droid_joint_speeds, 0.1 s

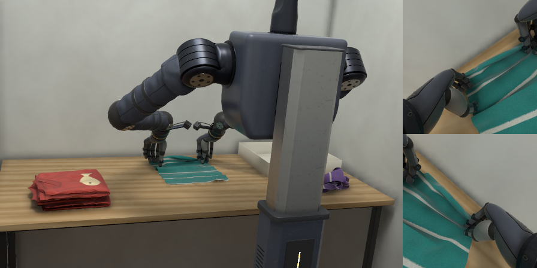R joints 50 7 -66 54 24 -48 46, 670 -21 17, 2 5 -100, 99 14 2, 0, tips 15 38 126, 22 52 126, 3 53 126, -13 47 122, -27 49 109. L joints 48 31 -70 75 26 -52 59, 640 170 25, 2 -4 -100, -100 -4 -2, 39, tips 15 -22 124, 21 -75 125, 4 -77 125, -12 -76 122, -27 -79 109. Torso joints 760. Base. Camera -1134 630 610, 91 -32 -24, -32 -95 7

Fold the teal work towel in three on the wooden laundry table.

[0.00, 0.00, 0.00, 0.00, 0.00, 0.00, 0.00, 1.00, 0.000, 0.000, 0.000, 0.000, 0.000, 0.000, 0.000, 0.000, 0.000, 0.000, 0.000, 0.000, 0.000, 0.000, 0.000, 0.00, 0.00, 0.00, 0.00, 0.00, 0.00, 0.00, 0.57, 0.002, 0.029, 0.001, 0.000, -0.015, -0.004, 0.000, 0.000, 0.000, 0.000, 0.000, 0.000, 0.000, 0.000, 0.000, 0.000, 0.000, 0.000, 0.00]
